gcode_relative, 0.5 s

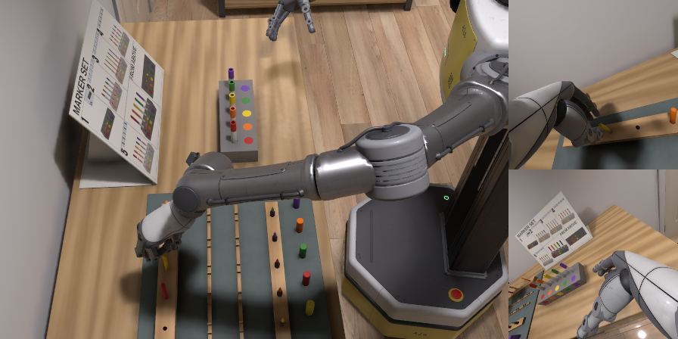R 526 -186 139, -2 90 -43, 91 -16 -38, 104, tips 9 -10 133, 25 112 135, 6 113 135, -11 113 131. L 723 527 121, 0 0 -100, -86 -51 0, 22, tips 15 -31 134, 25 -70 135, 7 -70 135, -11 -43 71. Base. Camera 460 1104 1145, 8 -62 -78, -99 -13 0

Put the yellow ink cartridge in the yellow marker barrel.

T2 G91 G1 X-0.1 Y1.1 Z-22.0 A0.0 B0.0 C0.0 S21.3
T2 M100 (middle) 0.0 1.1 0.0
